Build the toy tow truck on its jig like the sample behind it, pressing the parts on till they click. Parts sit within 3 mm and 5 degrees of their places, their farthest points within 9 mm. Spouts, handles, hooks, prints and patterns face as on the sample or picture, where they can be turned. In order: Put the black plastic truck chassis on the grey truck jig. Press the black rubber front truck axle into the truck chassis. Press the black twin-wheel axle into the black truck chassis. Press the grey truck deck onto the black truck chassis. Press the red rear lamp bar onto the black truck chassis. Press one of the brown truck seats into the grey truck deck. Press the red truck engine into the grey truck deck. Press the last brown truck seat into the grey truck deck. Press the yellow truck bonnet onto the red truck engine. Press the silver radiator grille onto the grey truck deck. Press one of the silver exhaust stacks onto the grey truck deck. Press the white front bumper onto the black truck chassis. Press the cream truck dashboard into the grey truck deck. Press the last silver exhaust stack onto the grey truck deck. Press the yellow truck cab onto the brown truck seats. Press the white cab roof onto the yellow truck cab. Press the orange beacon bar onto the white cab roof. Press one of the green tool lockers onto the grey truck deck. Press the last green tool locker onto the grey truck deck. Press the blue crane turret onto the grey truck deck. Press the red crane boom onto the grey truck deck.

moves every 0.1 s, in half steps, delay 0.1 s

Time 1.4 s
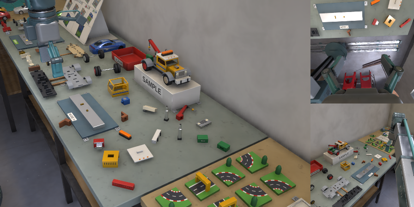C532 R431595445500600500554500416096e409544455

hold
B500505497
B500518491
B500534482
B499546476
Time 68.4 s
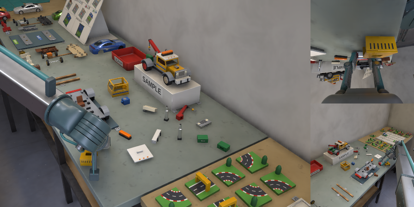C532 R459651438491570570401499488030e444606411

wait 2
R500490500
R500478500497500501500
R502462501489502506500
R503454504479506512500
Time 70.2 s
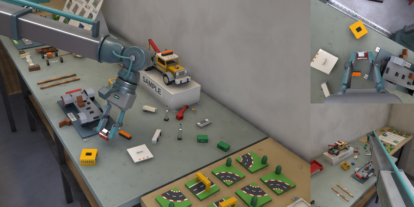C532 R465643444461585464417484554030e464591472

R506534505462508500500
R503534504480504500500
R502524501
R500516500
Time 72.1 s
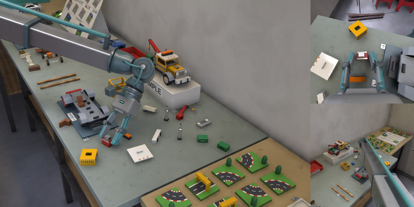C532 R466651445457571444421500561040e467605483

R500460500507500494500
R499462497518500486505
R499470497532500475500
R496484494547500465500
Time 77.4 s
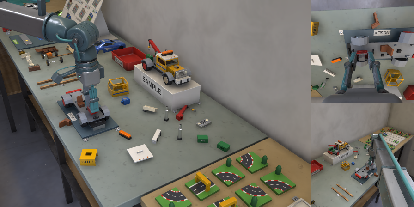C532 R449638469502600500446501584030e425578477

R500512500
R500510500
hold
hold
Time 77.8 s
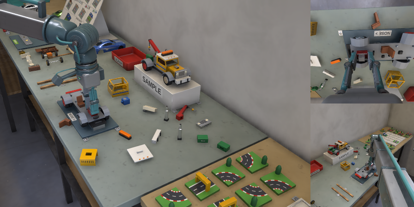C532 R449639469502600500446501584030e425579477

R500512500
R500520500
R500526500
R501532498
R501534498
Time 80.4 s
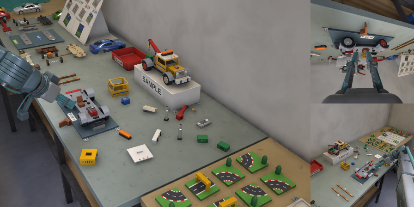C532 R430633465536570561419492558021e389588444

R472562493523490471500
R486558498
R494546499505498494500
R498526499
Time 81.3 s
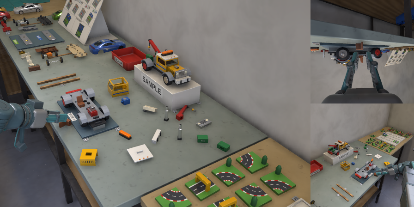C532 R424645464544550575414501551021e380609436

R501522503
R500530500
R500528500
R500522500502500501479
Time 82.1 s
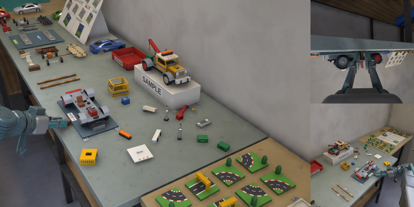C532 R424651464544550575414499551008e381614436

hold
hold
R500490500
R502474501496500503500
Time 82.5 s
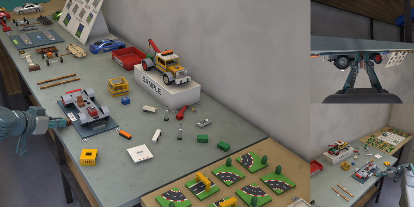C532 R424651464544550575414499551006e381614436

R506444505491502509500
R511418514483502521500
R521398525469506538500
R529388536455508554500
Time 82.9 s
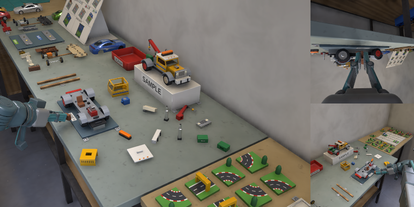C532 R425644465542555572414497552006e382605438

R539394545442514568500
R544408552432516574500
R549436556425520575500
R551462557420522575500
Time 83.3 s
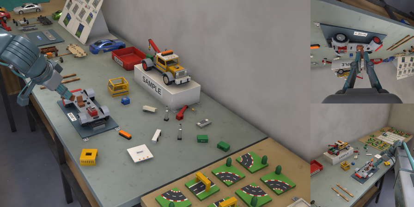C532 R430626472520585549421484559006e397575456

R551484557418524572500
R550498554417524569500
R545516550421522560500
R539534545430518549500
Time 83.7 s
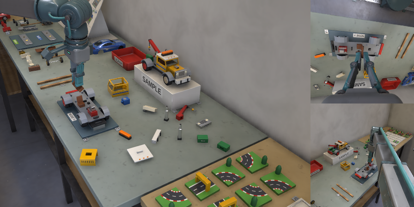C532 R439622481484598506437485576006e424565485

R529556533448512535500
R518570522465508523500
R509564509481504513500
R503550504
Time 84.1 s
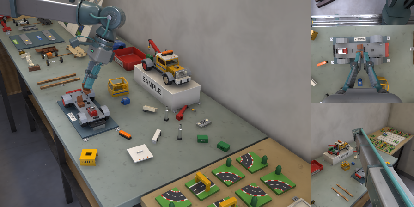C532 R444630488460588476446498584006e442576505

R500528500
hold
hold
hold
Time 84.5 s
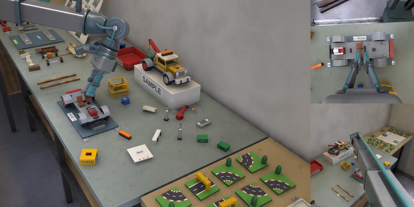C532 R444636488457586473446500584006e444583507

R500502500
R500506500
R500510500501498498500
R500512500
R500512500
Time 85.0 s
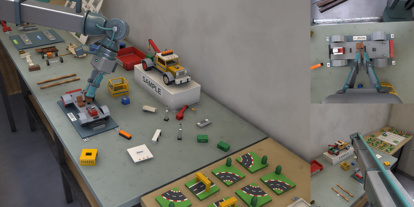C532 R444637488458587473446500584006e444584507

R500512500
R500512500
R502512501
hold
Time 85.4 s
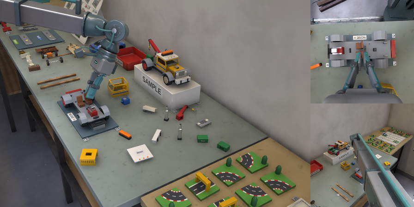C532 R444638488458587473446500584006e444585507

hold
R502500501
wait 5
R504510502
R504520502
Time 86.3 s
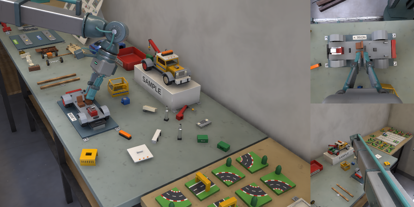C532 R444639488458587473446500584006e444586507

R504528502
R504534502
R504534502
hold
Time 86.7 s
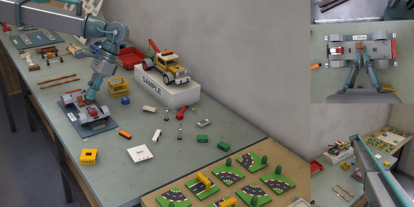C532 R444639488458586472446501584005e444587507

hold
R504518502
R502504501501500498510
R502502501500500500506
R502500501
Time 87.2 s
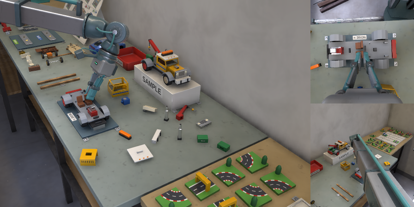C532 R444639488458586472446501584006e444587508

hold
hold
R500488500
R500474500
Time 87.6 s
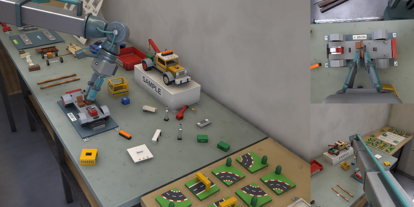C532 R445639488458586471446501584012e444586508

R497448501
R493426501
R475410506
R453406511
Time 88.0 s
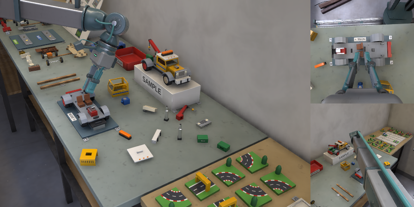C532 R444630488458586472446501584012e444580508

R421422518
R393444525
R383468527
R386486526
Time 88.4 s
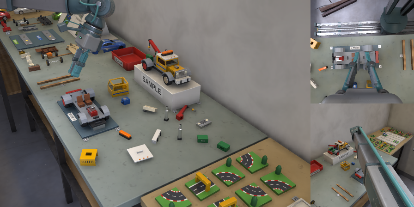C532 R431618491458586472446501584012e432568510

R411496520
R439500513
R468502507
hold
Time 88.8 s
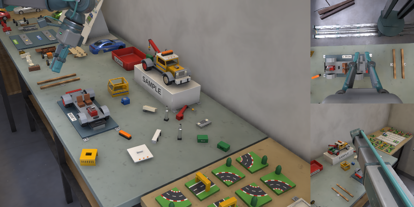C532 R416617495458586471446501584012e416566514

hold
R500500500
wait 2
B500499501
B500497504
R500500500 B501493508
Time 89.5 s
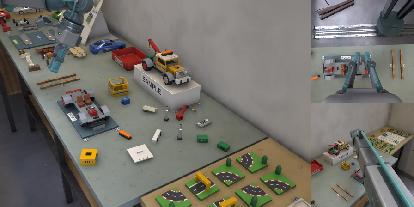C532 R415617495458586471446501584012e415566514

B501488512
B501483516
B502480520
B502476525
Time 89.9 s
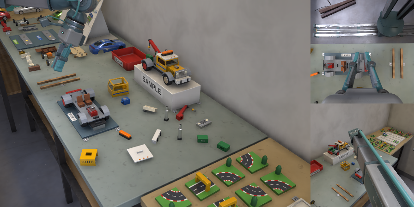C532 R419617497459586470443501582012e417566516

B501472529
B501467532
B500463535
B499459539
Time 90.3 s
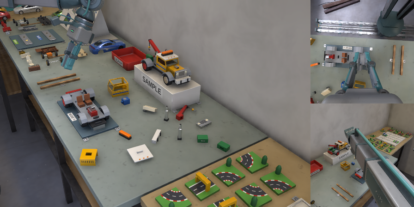C532 R427617500462586467436501577012e424566519

B498455542
B496450545
B494446548
B492443551
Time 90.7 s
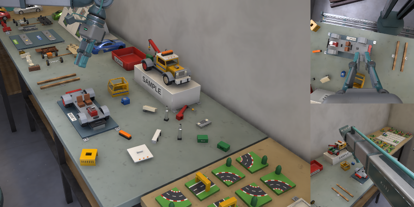C532 R437617505466586462427501569012e432566523

B489440553
B486438555
B483435557
B480433559
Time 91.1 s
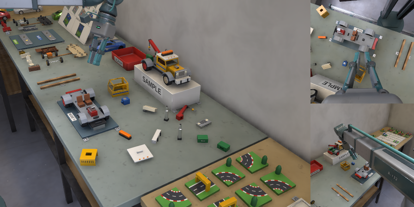C532 R448617509472586457417501556012e439566526

B476432560
B472432561
B468432562
B465433563
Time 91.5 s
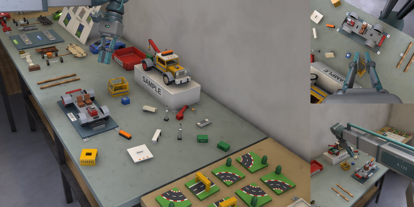C532 R455617512480586453409501541012e444566527

B462434563
B459437562
B456439562
B454442561
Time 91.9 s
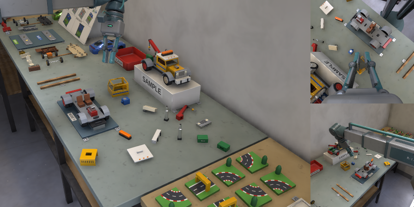C532 R459617512489586450403501523012e445566525

B453445560
B452449559
B451454558
B452458556
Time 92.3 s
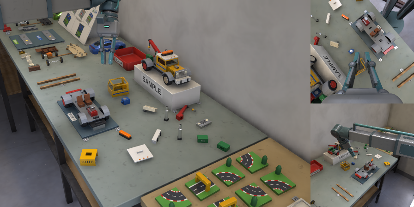C532 R457617509498586449400501505012e441566520

B453461553
B454466551
B455470549
B458473546
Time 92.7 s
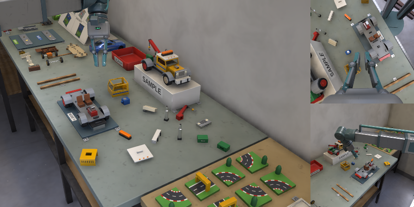C532 R451617505507586449401501489012e433566513

B460477543
B463481540
B466483537
B470486533
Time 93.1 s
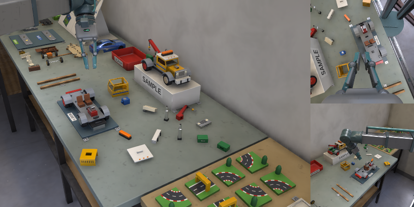C532 R443617500513586451403501476012e425566505

B473489529
B477491525
B481492521
B485494517
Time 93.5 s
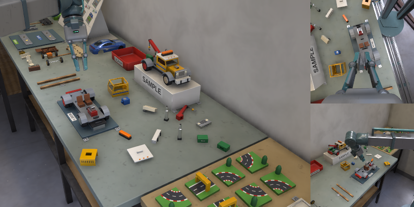C532 R437617496518586452405501467012e418566500

B488497513
B492498509
B496498505
hold
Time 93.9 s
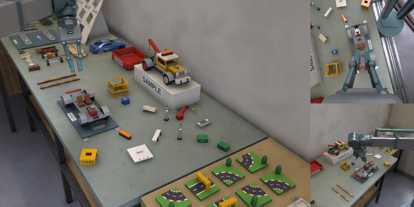C532 R434617494520586453407501464012e415566497

hold
hold
hold
hold
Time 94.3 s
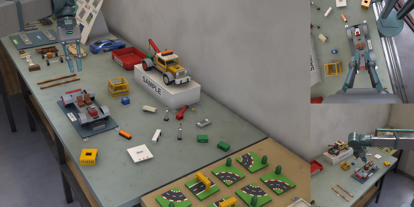C532 R434617494520586453407501463012e415566497

hold
R503500495500492504540
R505500489498484510540
R511500476497466521540
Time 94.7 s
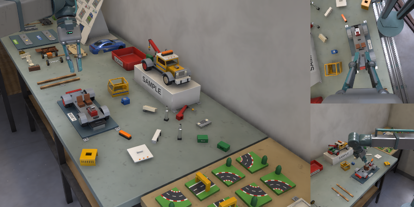C532 R434617494520586453407501463013e415566497

R516500466495448529537
R523500456495430539500
R527500447494416546500
R530498441493408548500
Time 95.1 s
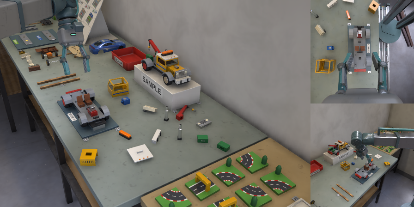C532 R436617489519588456421487440059e417565490

R531498439493404548500
R531498439494402546500
R530500441495400544500
R531500439496400542500
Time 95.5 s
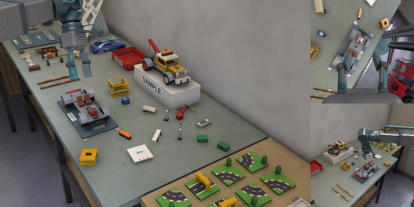C532 R441617479516591462469468410058e422564478

R531500439496398542500
R531498439496398540500
R530498441497398539500
R530498441499398535500
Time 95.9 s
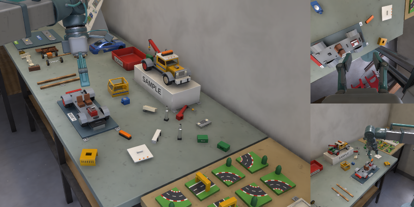C532 R446617469513594469531466411058e427562464

R531500439500396533500
R531500439500396533500
R531500439501394531500
R531500439502394529500
